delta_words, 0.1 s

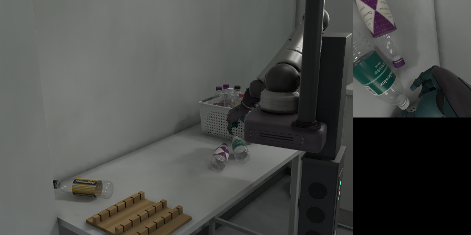R 267 611 1793, 19 89 42, -98 21 1, 28, tips 15 17 125, 15 76 126, 7 44 74, -10 40 66, -22 39 59. Base. Camera 1453, -1 29 96, 100 2 0

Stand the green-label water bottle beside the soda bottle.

R right 1 down 3 tipaway 0 close 1t500500500i500500500m500500500r500500500l500500500
